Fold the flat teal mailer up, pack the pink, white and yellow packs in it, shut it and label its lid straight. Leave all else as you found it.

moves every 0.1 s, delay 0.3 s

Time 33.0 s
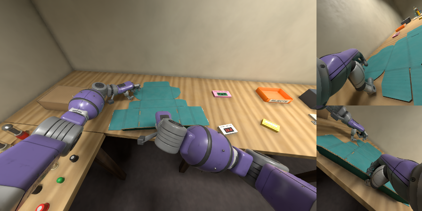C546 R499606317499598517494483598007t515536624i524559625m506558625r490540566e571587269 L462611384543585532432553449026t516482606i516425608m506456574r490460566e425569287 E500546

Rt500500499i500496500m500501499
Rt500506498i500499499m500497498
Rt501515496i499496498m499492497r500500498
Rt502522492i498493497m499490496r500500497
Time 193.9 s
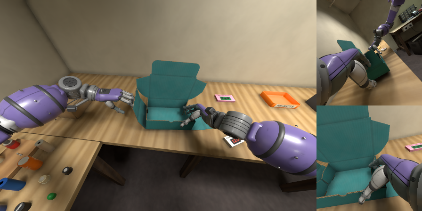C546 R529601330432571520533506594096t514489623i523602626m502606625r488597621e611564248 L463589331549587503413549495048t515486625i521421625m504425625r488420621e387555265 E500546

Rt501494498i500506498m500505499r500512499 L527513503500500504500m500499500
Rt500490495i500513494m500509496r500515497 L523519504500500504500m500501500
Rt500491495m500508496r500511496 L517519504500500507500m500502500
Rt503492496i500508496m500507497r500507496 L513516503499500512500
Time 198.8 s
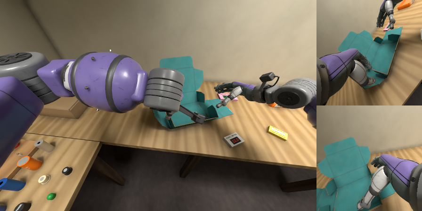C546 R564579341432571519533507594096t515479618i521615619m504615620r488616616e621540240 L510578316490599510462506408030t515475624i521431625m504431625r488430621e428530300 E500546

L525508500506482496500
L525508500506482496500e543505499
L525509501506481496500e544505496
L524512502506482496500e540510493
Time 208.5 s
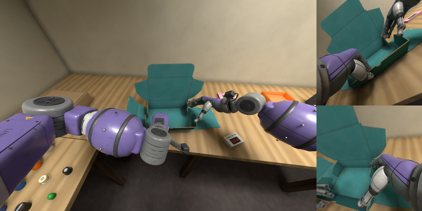C546 R538597334428568489501517599096t515483620i522612621m504611622r488612618e613556252 L502604315502597524492524403000t515462624i520448626m504449624r488452622e425555294 E500546

Ri494497501m501501501 L500500508491500499500t500480492i500512495
R500502500 L500501509491500499500
L500502508491500500500
Ri494496502m501501500 L500502507492500500500
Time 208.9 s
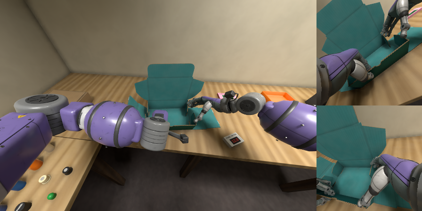C546 R538597334428568489501517599096t515483620i522612620m504611622r488612618e613556252 L502604317503599514492514401000t515462624i520448626m504450624r488452622e423553294 E500546

L500503506494500499500
L500503504496500499500i499511496m500503499
Ri494496501 L500503502
Ri494496501m502502500
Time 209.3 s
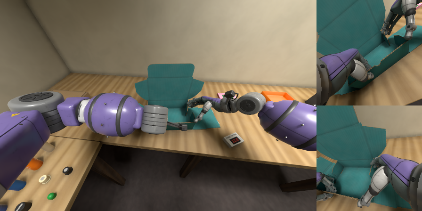C546 R538597334428568489501517599096t515483620i522612621m503611623r488612618e613556252 L502604320503600502491502400000t515462624i521449626m504450624r488452622e422552295 E500546

hold
Rm502502499
R500504500i493496501
R498506499501504499500m502503499 L500503502
R495508498504508498500m503503500
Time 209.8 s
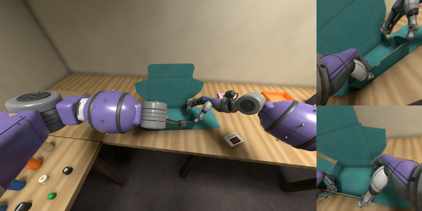C546 R538597334428568489501517599096t515483620i522612621m503611623r488612618e613556252 L502604320504600500491500400000t515462624i521448626m504450625r488452622e422551295 E500546

R494509497506510498500i493496501 L500503502
R495510497506509499500
R496510498505508499500 L501503502
R496509498504507499500
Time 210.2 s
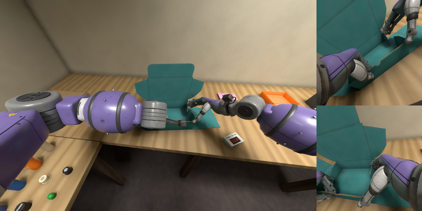C546 R537598334429570498508511599096t515483620i522612621m503611622r488612618e614556251 L502604321504600500491500400000t515462624i521448626m504450625r488452622e422551295 E500546

R495508499502507499500e497510497
R495507499500508500500
R494507500498510500500i492495501
R495506500497509500500i492494501
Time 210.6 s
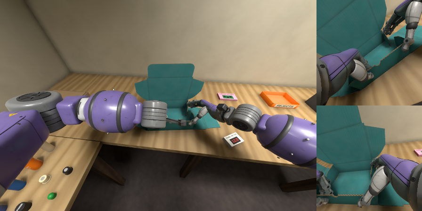C546 R535600334430571512518501598096t515482620i522612621m503612622r488612618e614559247 L502604321504600500491500400000t515462624i521448626m504450625r488452622e422551295 E500546

R497506500497506500500m504501500
hold
hold
Ri491494501
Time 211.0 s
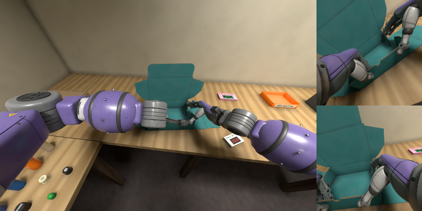C546 R533600334433571521529500596096t515482620i522612621m503613622r488612618e612564246 L502603321504600500491500400000t515462624i521448626m504450625r488452622e422551295 E500546

Lt500485494i499508496r500502499
Ri491493502m504500500 Lt500495499i500503499m500501500r500501500
Lt500501500i500499500m500499500r500499500
Ri490493502 Lt500501500i500499500m500498500r500498500
L500503500t500501500i500498500m500498500r500498500
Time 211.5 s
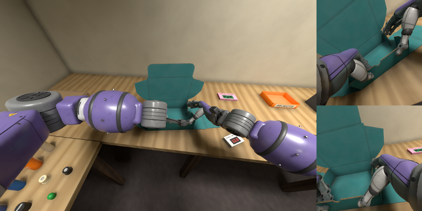C546 R533600334433571522530499595096t515482620i522612620m503613622r488612618e611565246 L502603321504600500492500400000t515462624i521448626m504450625r487452622e422551295 E500546

Lt500501499i500497500m500497500r500497500
Ri490493501m505499500 Lt500504499i500493500m500493500r500493500
Lt500508500i500491500m500491501r500488500
Lt500506500r500491500
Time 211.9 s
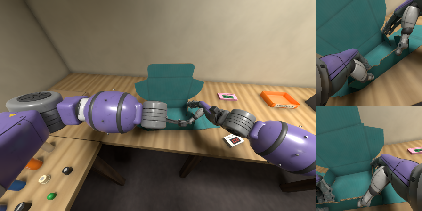C546 R533600334433571522530499595096t515482620i522612621m503613622r488612618e611565246 L502604321504600500492500400003t515465625i521446626m504447625r487449622e422552295 E500546

Lt500501500r500494500
Ri489492502 L500498500t500499500i500498500m500497500r500496500e501495502
Rm505499501 L500485500t500505500i500493499m500492499r500492500e500488504
Rm505498501 L499469501t500501500i500498499m500497499r500497500e499482504
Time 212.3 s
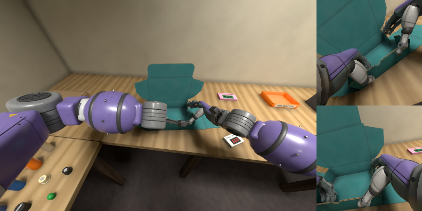C546 R533600334433571522530499595096t515482620i522612621m504613622r488612618e611565246 L502604321504600500492500400018t515471624i521438626m504439626r487439622e422552294 E500546

Rt501500500 L495455502500502500500t500506500i500494500m500494500r500494500e492476503
L491452502501505499500t500509500i500490500m500490500r500491500e484474499
Rt501501501 L485463503503511497500t500510500r500491500e471480491
Ri488492501m505498501 L481477505505516495500m500494500r500494500e460488482
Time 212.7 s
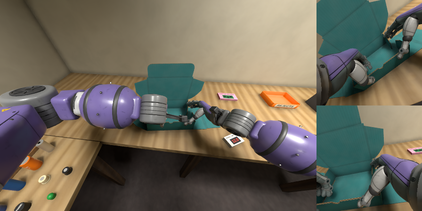C546 R533600334433571522530499595096t515482620i522611621m504612622r488612618e611565246 L501593321504600500491500400026t515474624i521433625m504433625r487432622e421545296 E500546

L478488506506518494500e455495475
L478489506506519494500
L479490506506519494500
R500506499 L478490506506519494500
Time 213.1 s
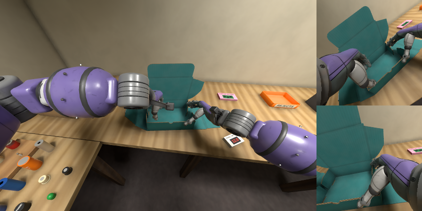C546 R533600334433571522530499595096t515481620i522611621m504612622r488612618e611565246 L495582322509600504475506403044t515483624i522424625m504423625r487423622e411539292 E500546

Rt501503500i488493501 L478490506505519494500
L478490506505519495500t500502500i499497500m500497500r500497500
Ri487493501 L478491506506519494500
Rt500502501 L477493506506519494500r500498500
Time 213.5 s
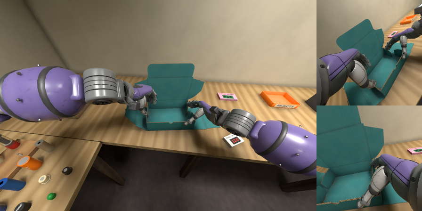C546 R533600334433571522530499595096t515481620i522611621m504612622r488612618e611565246 L486578325520598509448518416045t515483624i522423625m504423625r487423622e391537277 E500546

L475497506506518494500
Ri495496501m502498501r500496503 L472501507506518495500
Rt500506502i498496502m501497501r500494503 L470505506506519495500
Ri499496502 L469506506506519494500
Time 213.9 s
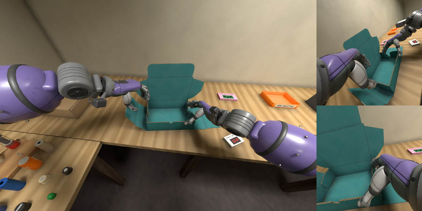C546 R533600334433571522530499595096t515483620i522611621m504613622r488612618e611565246 L478574327529595510432528432050t515485624i521421625m504420625r487420622e384535268 E500546

Rt500504501r500497501 L470506505506519494500
Rm500497501r500498500 L470506506506520494500
Rt499501500 L471506506506520494500
Rt499500500i497497501m500498501 L471506506506520494500
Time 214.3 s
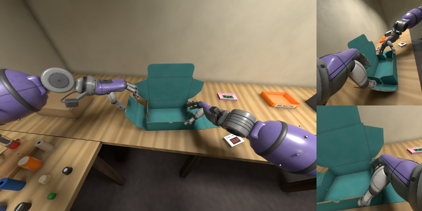C546 R533600334433571522531500595096t516485621i524612622m504612622r488607621e611565246 L466576329539592509420538454050t515485624i521421625m504420625r487420622e379537260 E500546

Rt499499500 L471507505507519494500
L472512505506518495500
Ri497498500 L480528504504513496500
L490543503502508498500
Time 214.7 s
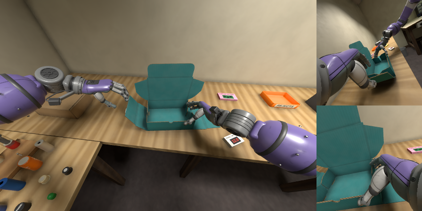C546 R533600334433571521531500595096t515485621i524611622m504611623r488605621e611565246 L454578331548587505415548480050t515485624i521421625m504420625r487420622e380543260 E500546

L502545501501504500500
Rt500500499m501499500 L509533501
L509519500
hold
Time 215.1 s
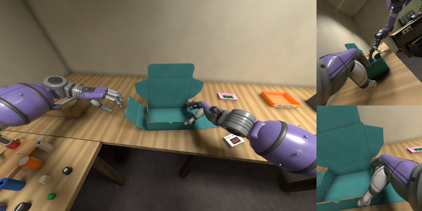C546 R533600334433571521531500595096t515483620i525611621m503611623r488605621e611565246 L447590332554584502416554497050t515485624i521421625m504420625r487420622e385550264 E500546

Rt500502501i496497501
Rt500507503i496495502m500497501
Rt500511504i496492503m501496501
Rt500508503i496493503
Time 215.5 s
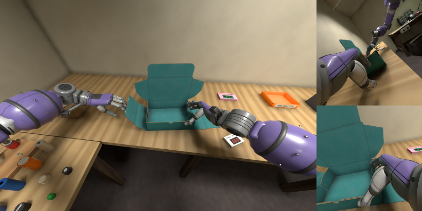C546 R533601334433571521531500595096t515483619i525611621m504611623r488605621e611565246 L450597332553585501415553498050t515485624i521421625m504420625r487420622e387555266 E500546

R500504501t500504501i496496502m501498501
Rt500502500i497498500
Rt500501500i497499500
Rt499499500i497500500m501499500
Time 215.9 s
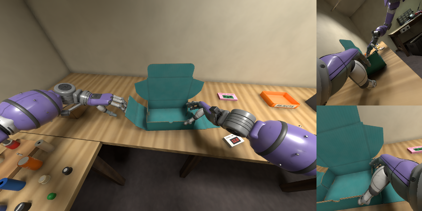C546 R533601334433571521531501595096t515486622i524608623m503610623r488605621e611565246 L450597332553585502415553498050t515485624i521421625m504420625r487420622e387554266 E500546

Rt499499500
L502500501
Rm501499501r500499500 L511495502
L521489502e501495505
L528485502500500501500
